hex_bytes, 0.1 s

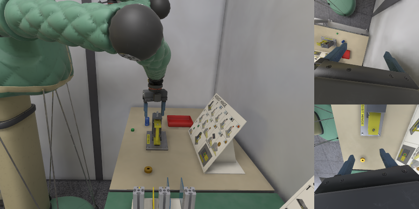R -1 382 945, 0 100 0, 95 0 30, 74. L -314 -39 1563, 0 100 0, -2 0 100, 110. Base. Camera 602, 1 33 94, 100 -3 0

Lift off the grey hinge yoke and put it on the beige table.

92386A7FE7FA7FE88152B8037FC7FE800800800000800800800
